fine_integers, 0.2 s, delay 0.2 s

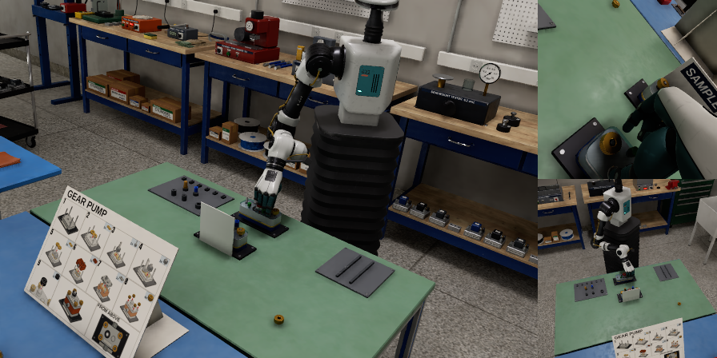R 344 -322 78, -1 0 -100, 95 -30 -1, 34, tips 9 7 125, 15 68 125, 6 43 74, -10 40 66, -21 39 60. Base. Camera 1853 -403 905, -90 4 -43, 0 100 9
34370,-32224,7826,-25296,-18513,135,3384,855,666,12475,1528,6797,12533,606,4303,7419,-984,4016,6598,-2090,3930,5976,0,0,0

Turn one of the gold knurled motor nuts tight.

33761,-30534,8042,-25364,-18546,-8,0,1673,3156,12337,1518,6778,12537,600,4311,7436,-990,4058,6533,-2060,3932,5994,61,10,12
